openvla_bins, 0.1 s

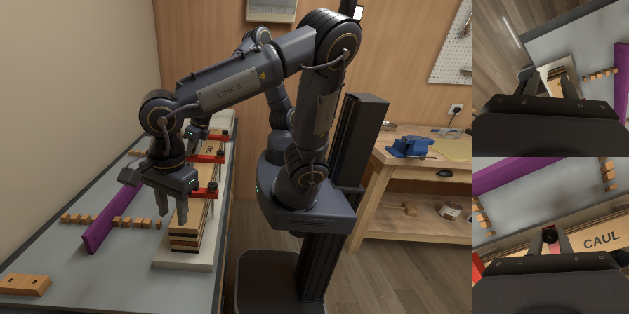R -176 -23 879, -34 78 52, 30 -44 85, 30. L -135 123 480, -5 88 47, -87 -27 41, 42. Base. Camera 590, 4 -88 -47

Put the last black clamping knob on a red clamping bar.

128 129 129 128 128 128 96 128 128 128 128 128 128 98 128 128 128
